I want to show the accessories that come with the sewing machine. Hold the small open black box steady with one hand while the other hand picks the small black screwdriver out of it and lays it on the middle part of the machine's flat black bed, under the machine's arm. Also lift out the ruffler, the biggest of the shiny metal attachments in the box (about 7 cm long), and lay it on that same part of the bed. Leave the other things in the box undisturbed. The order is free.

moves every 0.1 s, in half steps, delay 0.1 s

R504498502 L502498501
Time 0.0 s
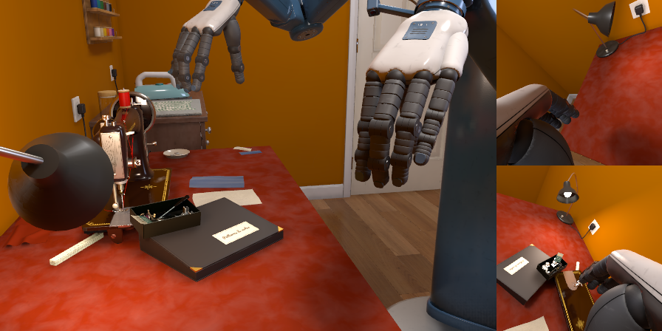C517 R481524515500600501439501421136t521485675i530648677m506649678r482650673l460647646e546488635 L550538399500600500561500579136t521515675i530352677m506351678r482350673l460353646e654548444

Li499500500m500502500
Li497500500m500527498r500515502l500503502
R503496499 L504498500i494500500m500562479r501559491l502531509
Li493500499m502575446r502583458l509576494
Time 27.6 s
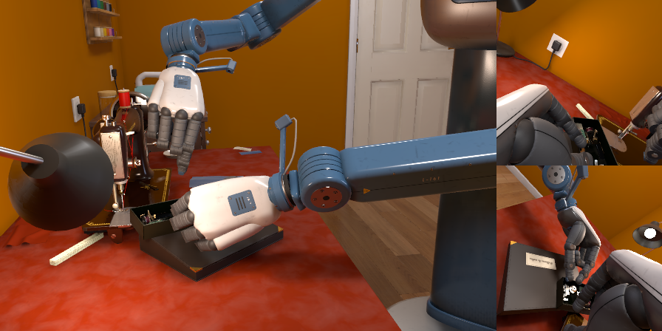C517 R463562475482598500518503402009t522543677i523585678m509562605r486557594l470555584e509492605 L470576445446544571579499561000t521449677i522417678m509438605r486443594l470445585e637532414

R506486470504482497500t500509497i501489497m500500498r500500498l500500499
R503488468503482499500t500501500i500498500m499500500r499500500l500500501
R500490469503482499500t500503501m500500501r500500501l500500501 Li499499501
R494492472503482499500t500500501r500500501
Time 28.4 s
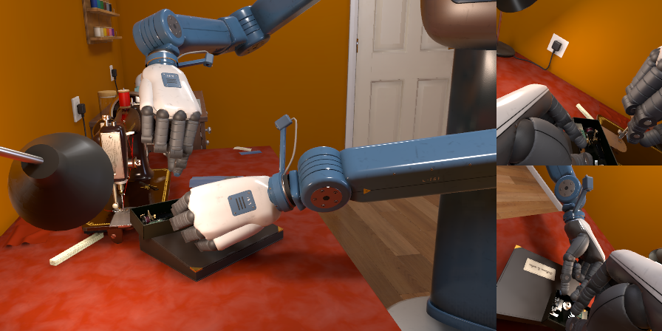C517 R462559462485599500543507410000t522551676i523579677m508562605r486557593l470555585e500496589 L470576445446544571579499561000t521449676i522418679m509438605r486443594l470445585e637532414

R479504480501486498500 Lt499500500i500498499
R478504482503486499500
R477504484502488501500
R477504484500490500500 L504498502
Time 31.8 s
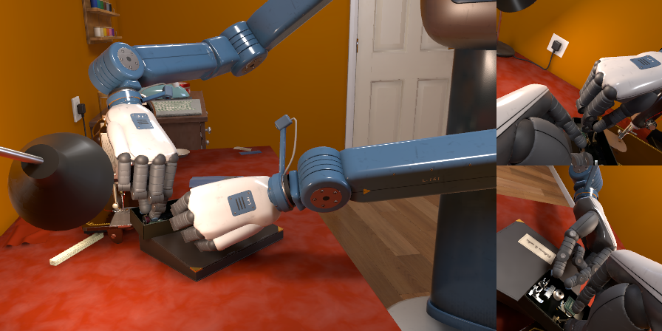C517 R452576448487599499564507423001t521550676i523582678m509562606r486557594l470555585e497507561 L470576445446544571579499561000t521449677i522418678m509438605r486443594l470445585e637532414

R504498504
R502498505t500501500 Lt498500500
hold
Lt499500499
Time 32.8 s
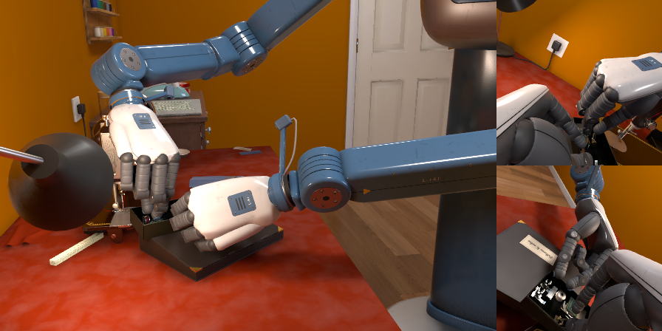C517 R452576448487599499564507423000t521551677i523582678m509562606r486557594l470555585e497507562 L470576445446544571579499561000t521449676i522418678m509438605r486443594l470445585e637532414

R506502505497504496500 Li499499500
R506502505
R505502503498502499500 Lt498500500
Rt501497500
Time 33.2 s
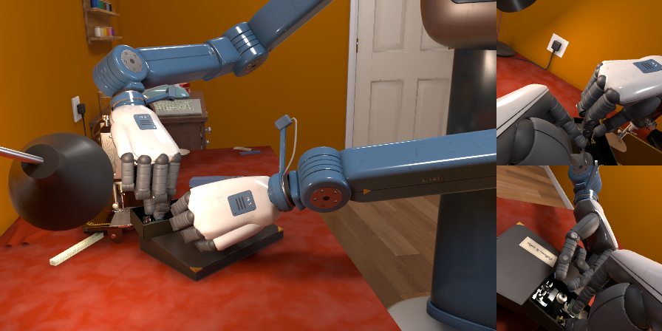C517 R453577449489599497562505422000t521551677i523582678m509562606r486557594l470555585e498508563 L470576445446544571579499561000t521449676i522418678m509438605r486443594l470445585e637532414

hold
hold
Rt500496501
Rt500498501i500499500
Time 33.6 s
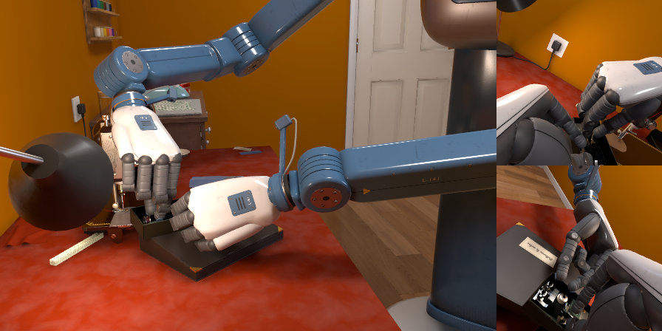C517 R454577449489599497562504422000t521551676i523582678m509562606r486557594l470555585e498508563 L470576445446544571579499561000t521449676i522418678m509438605r486443594l470445585e637532414

R500500504t500503501i500496501 Lt499500501
R498502508i500496500
Rt500504500i501494500
Rt500505500i501493499 Lt499501500
Rt500501500i500497499
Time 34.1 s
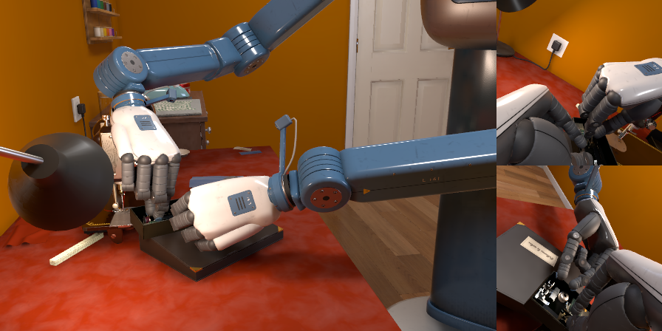C517 R453577450489599497562504421000t521556677i523579679m509562606r486557594l470555585e498508564 L470576445446544571579499561000t521449677i522418678m509438605r486443594l470445585e637532414

Rt500505499i501493498m500500498r500500498l500500498
Rt501508497i502491497m500499495r500500496l500500496
Rt501509497i502491497r500500496l501500496
Rt501509497i502491497m500500495r500500496l501501496
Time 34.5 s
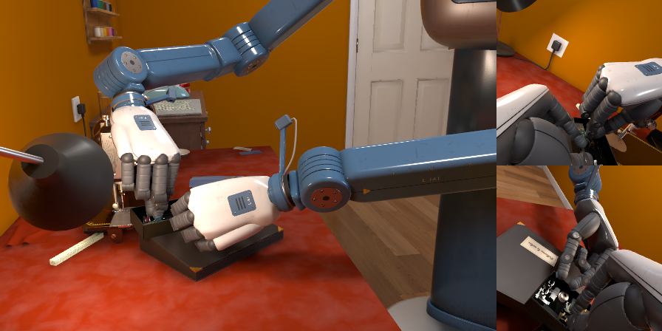C517 R453577450489599497562504421000t521557677i523576679m509562603r486557592l470555583e498508564 L470576445446544571579499561000t521449677i522418678m509438605r486443594l470445585e637532414

Ri501491497m500500495r500500496l501501496
Rr500500496
Rm501500496r500501496l500501497
Rm501500496r500501496l500501497 Lt499501499i500499500
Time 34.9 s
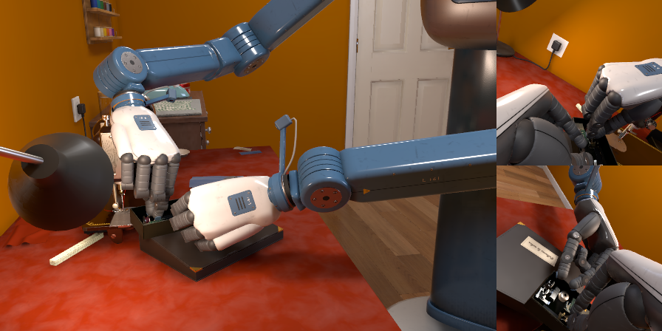C517 R453577450489599497562504421000t521558676i523575678m509561597r486557586l470556578e498508564 L470576445446544571579499561000t521449677i522418678m509438605r486443594l470445585e637532414

Rm500500496r500501496l500501497
Rm500500496r499501497l500501497
hold
R503498499m500501497r499502498l500501498
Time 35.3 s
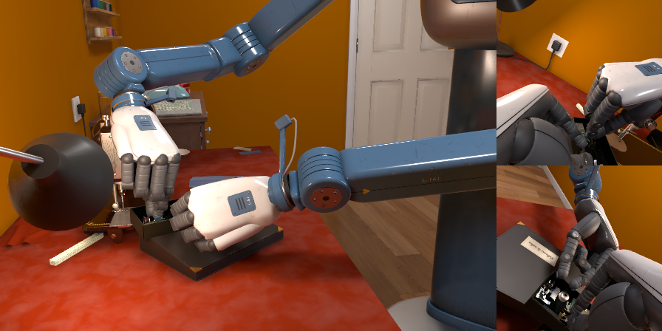C517 R453577450489599497562504421000t521558676i523575678m509562592r486558582l469558574e498508564 L470576445446544571579499561000t521450676i523418678m509438605r486443594l470445585e637532414

R503492499
R504486497m500502498r500502499l500501499 L504500502t498500501i499499500
R504478497
R505472498
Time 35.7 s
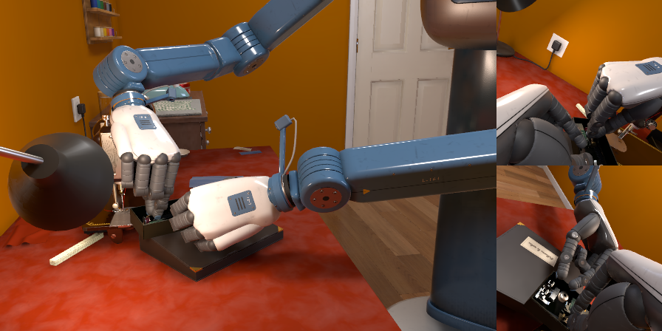C517 R453576450489599497562504421000t521558676i523575678m509563589r486560580l469559572e498508564 L470576445446544571579499561000t521450676i523418678m509438605r486443594l470445585e637532414

R505466498
R506462496
R507456495
R506460496 Li499499501
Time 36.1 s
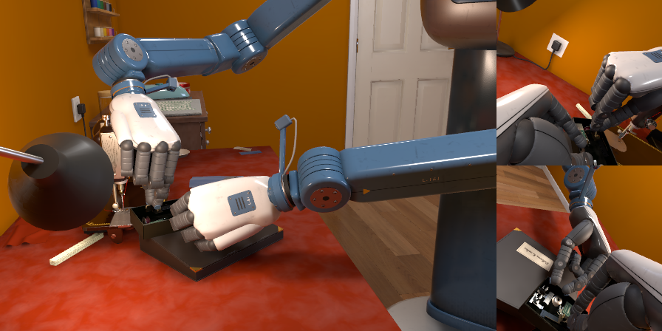C517 R454569449489599497562504421000t521558676i523575678m509564589r486560580l469559572e496505565 L470576445446544571579499561000t521449677i522418678m509438605r486443594l470445585e637532414

R504474497
R503490499
hold
hold
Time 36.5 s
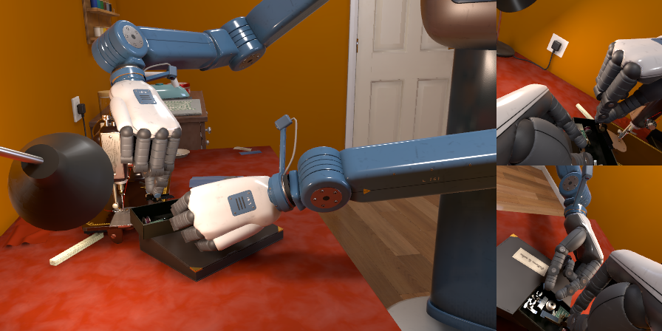C517 R454565449489599497562504421000t521558676i523575678m509564589r486560580l469559572e496504565 L470576445446544571579499561000t521449677i522418679m509438605r486443594l470445585e637532414

hold
Li499499500
R503496504500502500500
R505496512498508499500 L504500502
R509494518496514498500
R511492523494518499500 Lt499500499
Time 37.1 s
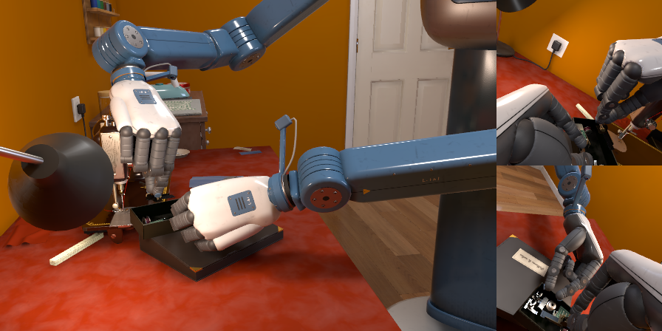C517 R454565450489599497559504419000t521558676i523575678m509564589r486560580l469559572e497504569 L470576445446544571579499561000t521449677i522418678m509438605r486443594l470445585e637532414

R512492526494520499500
R512492530494522499500
R512492533494526499500
R515492537494530499500
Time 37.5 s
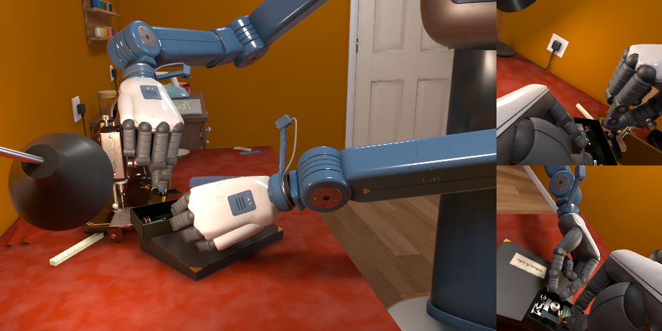C517 R456564454489599494548500412000t521558676i523575678m509564589r486560580l469559572e499503577 L470576445446544571579499561000t521449676i522418678m509438605r486443594l470445585e637532414

R516492539492532498500
R519490543492534498500 Li499499499
R518490545492536498500 Lt499500501
R520490546492536498500
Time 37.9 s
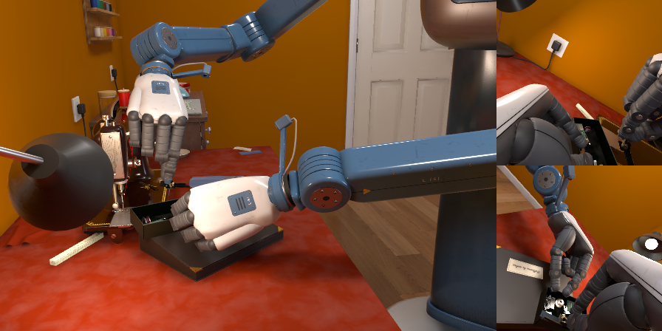C517 R459562464489599492523494403000t521558676i523575678m509564589r486560580l469559572e506498596 L470576445446544571579499561000t521449676i522418678m509438605r486443594l470445585e637532414

R518490545492536498500
R519490543491536500500 Li499499501
R519490543491536500500
R520492544494534499500 L502502501
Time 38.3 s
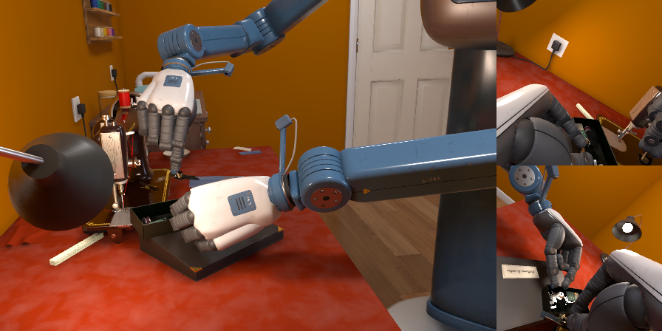C517 R461561471487599489500488401000t521558676i523575678m509564589r486560580l469559572e514496607 L470576445446544571579499561000t521449677i522418678m509438605r486443594l470445585e637532414

R518492545494534499500
R518492545494536499500t502510497i501492498r500501499 L504500502t498501500
R516492544494538499500
R514492543494536499500
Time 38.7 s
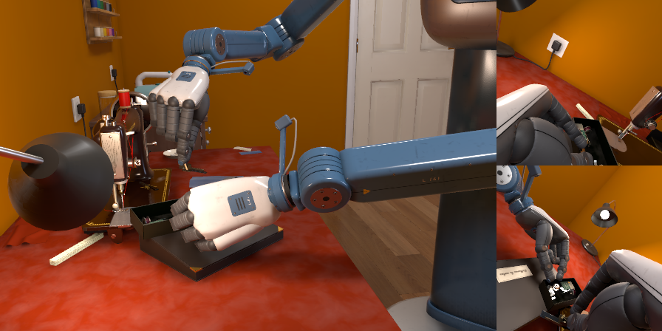C517 R464559481485598486474482405000t521558676i523575679m509564589r486560580l469559572e530503616 L470576445446544571579499561000t521449677i522418678m509438605r486443594l470445585e636531413

R510496538496536500500 L502502501i499498500
R503502533496538503500
R496506525497538505500
R490510520496536507500 L504500502i499498501
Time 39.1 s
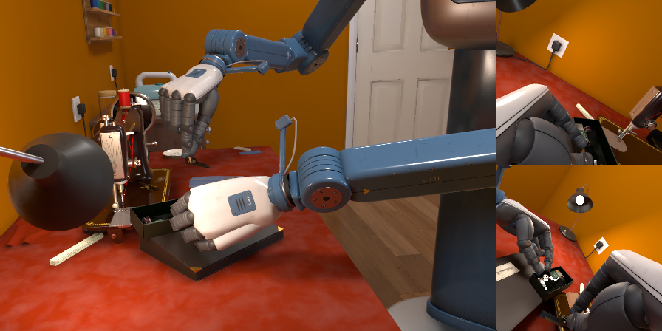C517 R465559490481597485447477418000t521558676i523576679m509564589r486561579l469559572e554519615 L470576445446544571579499561000t521449677i523418678m509438605r486443594l470445585e636531413

R487510516496536507500 Lt499501499
R487512516498538508500 L503502504
R486512515498538508500
R486512515498538508500 L504500502
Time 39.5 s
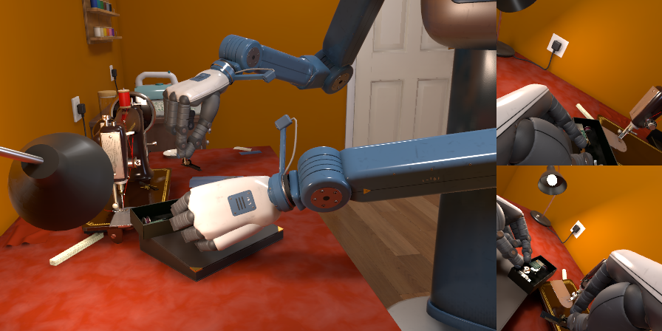C517 R462561494473595488429472435000t521558676i523576679m509564589r486561579l469559572e571533603 L470576445446544571579499561000t521449676i522418678m509438605r486443594l470445585e636531414

R486512515498536508500
R486512515498536508500
R486512515498538508500e563548406 Lt498501501
R488514514496538507500e549538417 Li499498500
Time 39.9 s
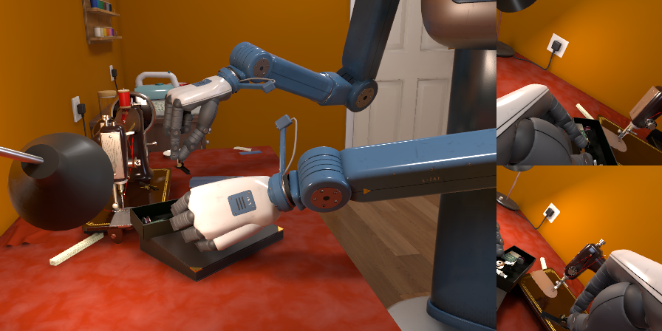C517 R458563498466594492416466457000t521558676i523576679m509564589r486561579l469559572e585544587 L470576445446544571579499561000t521450676i522418678m509438605r486443594l470445585e636531414

R487514512496538507500e534528432 Lt499500501
R487514512498538508500e522524439
R486512511498536508500e514520442
R484514510496534507500e504518448
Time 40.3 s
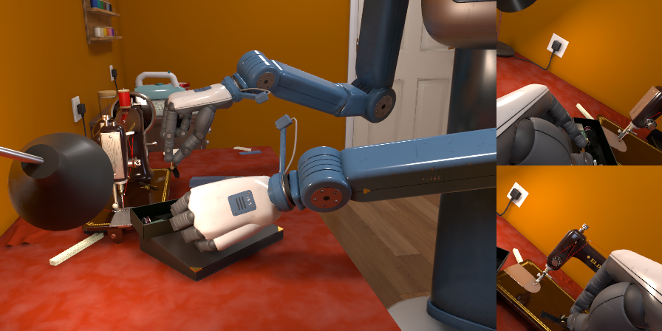C517 R454566502460592499410461481000t521558676i523576679m509564589r486561579l469559572e591548576 L470576445446544571579499561000t521449677i522418678m509438605r486443594l470445585e636531414

R478516504497528505500e485512463
R469522500501518503500e461504489
R462526496502508501500e441496511
R458528494e437494518
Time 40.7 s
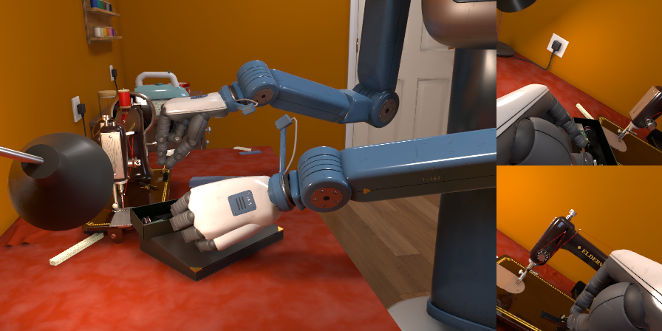C517 R448570503458591504409458497000t521558676i523576679m509564589r486561579l469559572e585549574 L470576445446544571579499561000t521449677i522417678m509438605r486443594l470445585e636531414

R460526495e448496505
R465522494e463500493
R471516495e472502488
R479512496499500502500e480502490
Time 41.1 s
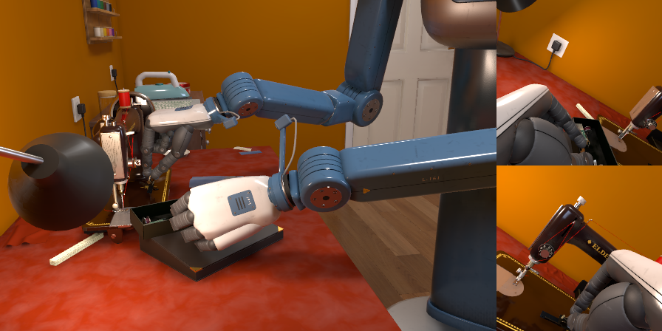C517 R440576502458591505409458498000t521558676i523576679m509564589r486561579l469559572e577548574 L470576445446544571579499561000t521449677i522418678m509438605r486443594l470445585e636531414

R486508497e486502493
Li499498501
hold
Lt498501500
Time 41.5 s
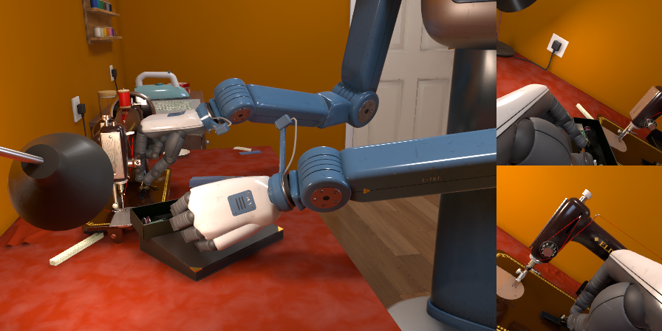C517 R437578502458590505409458498000t521558676i523576679m509564589r486561579l469559572e576548573 L470576445446544571579499561000t521449677i522418678m509438605r486443594l470445585e636532414

hold
Lt498501499
R502498501 Lt499501499
R502500501
R502504501
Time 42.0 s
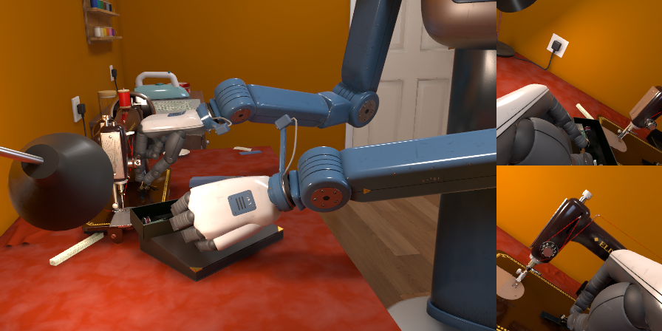C517 R437578502458590505409458498000t521558676i523576679m509564589r486561579l469559572e576548573 L470576445446544571579499561000t521450676i522418679m509438605r486443594l470445585e636532414

R503504499
R503504499
R503504499 Lt499500501
R502504501 Li499498500
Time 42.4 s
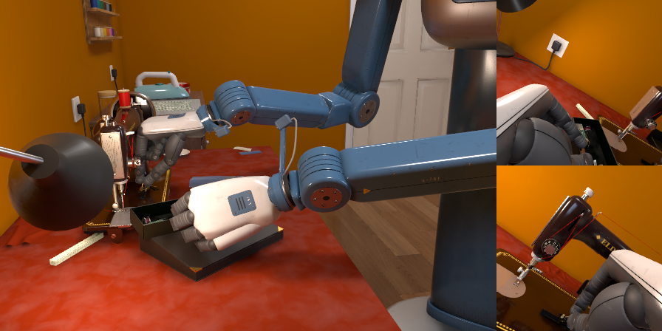C517 R437579501458590505409458498000t521558676i523576679m509564589r486561579l469559572e576548573 L470576445446544571579499561001t521450676i522418679m509438605r486443594l470445585e636532414

R502496501
hold
hold
Li499499500
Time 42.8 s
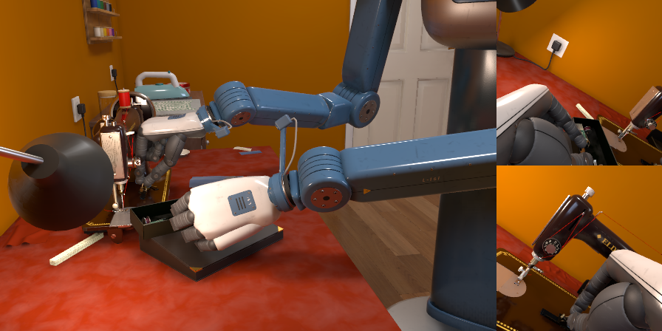C517 R437579501458590505409458498000t521558676i523576679m509564589r486561579l469559572e577549573 L470576445446544571579499561000t521449677i522418678m509438605r486443594l470445585e636532414

hold
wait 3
Rt502507498
Rt501503499i501496499
Rt500500499i500501500
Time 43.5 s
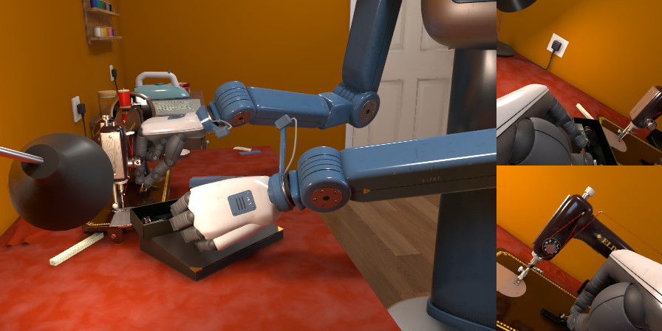C517 R437579501458590505409458498000t522558676i523576679m509564589r486561579l469559572e576549573 L470576445446544571579499561000t521449677i522418678m509438605r486443594l470445585e636531414

Rt500499500
Ri500501500
Ri500501500
Rt500499500i499502500
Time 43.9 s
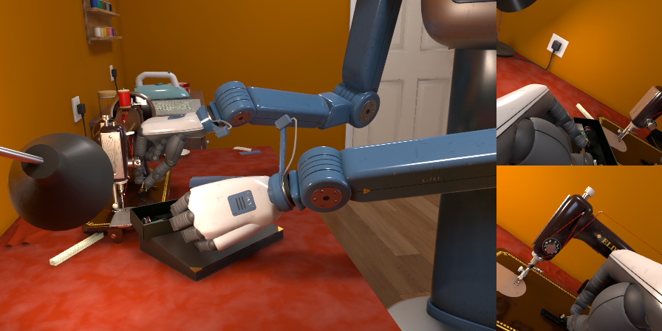C517 R437579501458590505409458498000t521556677i523577679m509564589r486561579l469559572e576549573 L470576445446544571579499561000t521449677i522418678m509438605r486443594l470445585e636531414

Rt500494499i499507499m500499502r500499502l500499502
Rt500491500i499509499m500500503
Rm500498510r500497508l501497507
Ri499503500m500499506r500498506l501498504
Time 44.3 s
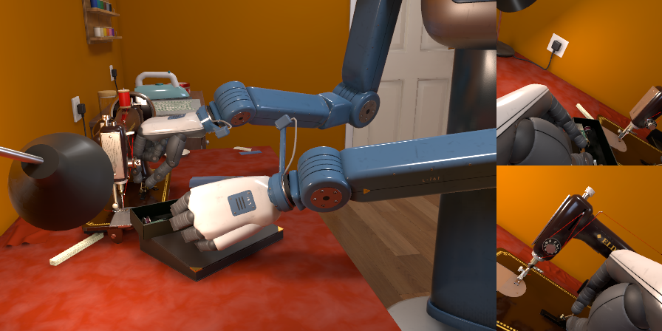C517 R437579501458590505409458498003t521549676i522584678m509564591r486560582l468558574e576549573 L470576445446544571579499561000t521449677i522418678m509438605r486443594l470445585e636531414

Rm499499509l501498507
Ri500499500m499500508r500500503l501499506
Rl501499506
Rr500500503l501500503
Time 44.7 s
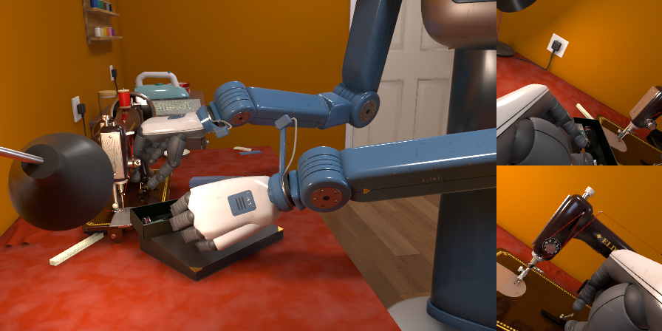C517 R437579501458590505409458498005t521547677i522586678m509562602r486558588l469555582e576549573 L470576445446544571579499561000t521449677i522418678m509438605r486443594l470445585e636531414

Rm500500501r500500503
Rm500500501r500500503
R504490500 L504494500
R506480501r500499502 L505486498e498494490
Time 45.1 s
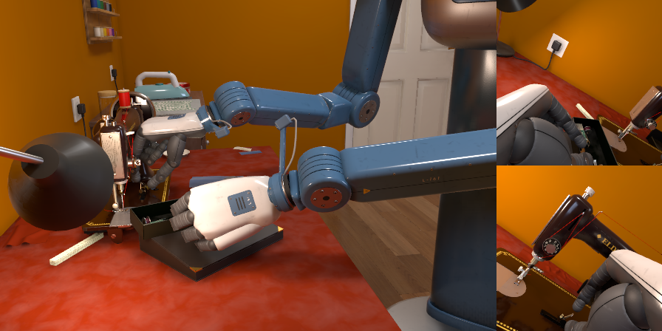C517 R437579501458590505409458498005t521547677i522586678m509562605r486558592l470555585e577549573 L470576445446544571579499561000t521449677i522418678m509438605r486443594l470445585e637532414

R511468501 L507474495e502492483
R515460501 L511466492t501500500i500501500e505494480
R528458503 L517462488e513498482
R540460505 L525464481e521502481
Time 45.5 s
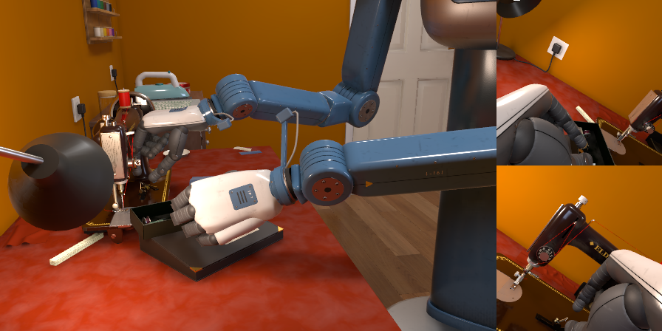C517 R439573502457590505410457498005t521547677i522586678m509562605r486557594l470555585e577548574 L471572444446545571579499561000t521450677i522418678m509438605r486443594l470445585e639532411

R553460506501502498500 L535464475e531502475
R563460507 L541464472e536500469
R572456507e528490530 L548462466e541498463
R581454507e519480552 L553462462e547494456
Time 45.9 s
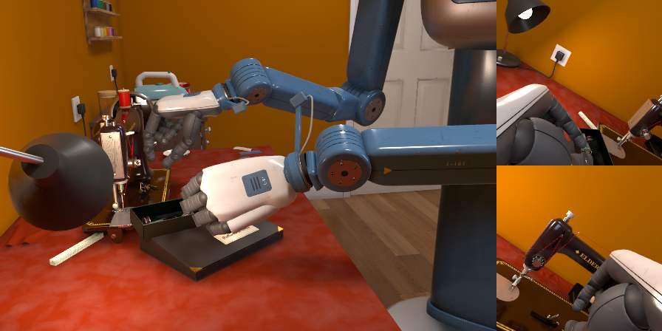C517 R450565503458591505409458499005t521547677i522586678m509562605r486557594l470555585e585547579 L478565438446545571579499561000t521450677i522418678m509438605r486443594l470445585e648534407

R587450510e525482548 L557458457500502500500e551492452
R591448510e539488529 L560454456e553488448
R568462507 L546466467e539488459
R532482503 L523482485e514488476
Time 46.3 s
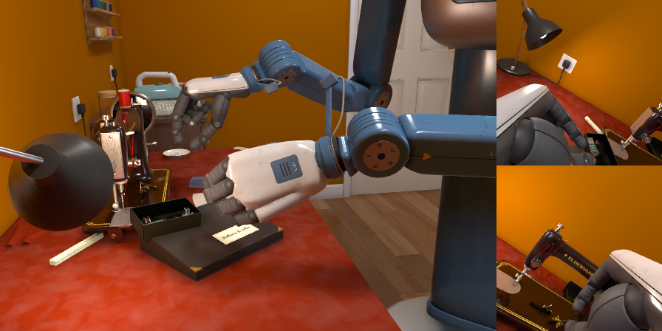C517 R465556505457590505410457499005t521547677i522586678m509562605r486557594l470555585e590544586 L488558430445546570579499562000t521450677i522418678m509438605r486443594l470445585e657534401

R506498501 Le497490487
hold
hold
hold
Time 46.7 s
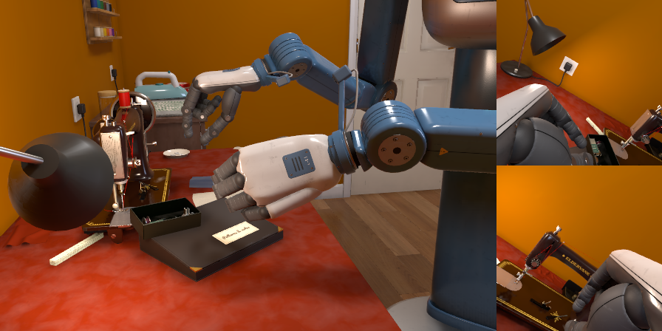C517 R469554506458591505409458499005t521547677i522586678m509562605r486557594l470555585e593544586 L491556429446545571579499561000t521450677i522418678m509438605r486443594l470445585e659532398

hold
R504496500 L505496498
L504498500
hold
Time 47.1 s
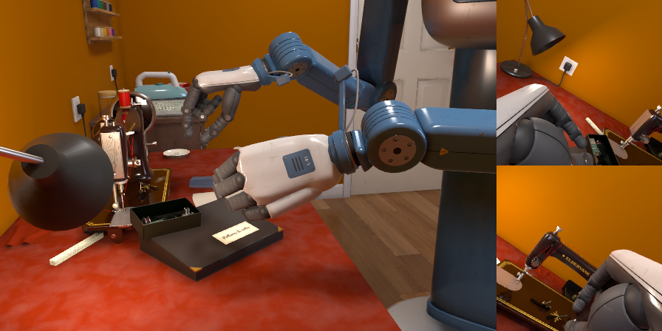C517 R470554505458591505409458499005t521547677i522586678m509562605r486557594l470555585e592544586 L491556428446545571579499561000t521450677i522418678m509438605r486443594l470445585e660532398

hold
R504496500
R504496500
hold
hold
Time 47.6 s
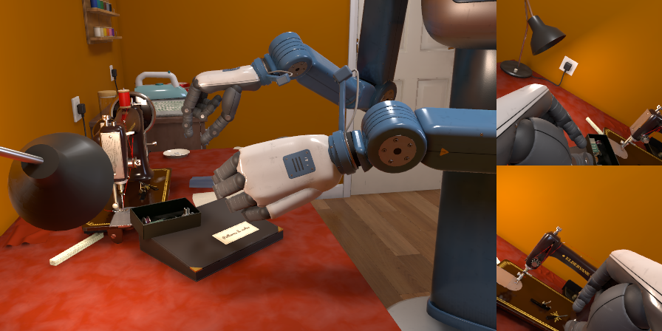C517 R470554505458591505409458499005t521547677i522586678m509562605r486557594l470555585e593544586 L491556429446545571579499561000t521450677i522418678m509438605r486443594l470445585e660532398

hold
hold
hold
hold
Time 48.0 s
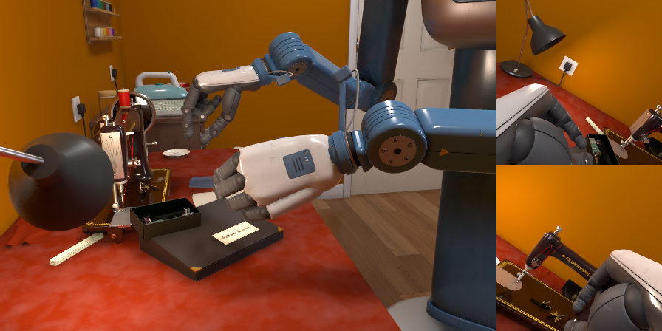C517 R470554505458591505409458499005t521547677i522586678m509562605r486557594l470555585e593544586 L491556428446545571579499561000t521450677i522418678m509438605r486443594l470445585e660532398

hold
hold
hold
hold
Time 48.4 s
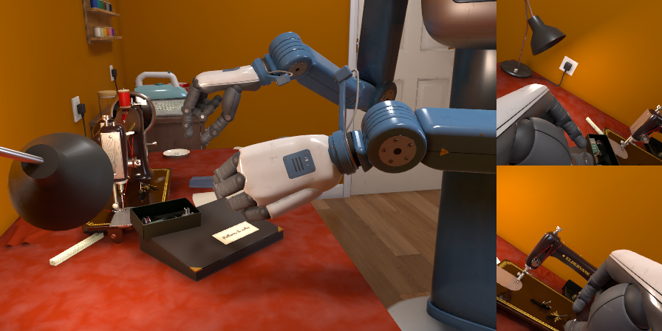C517 R470554505458591505409458499005t521547677i522586678m509562605r486557594l470555585e593544586 L491556428446545571579499561000t521450677i522418678m509438605r486443594l470445585e660532398

done
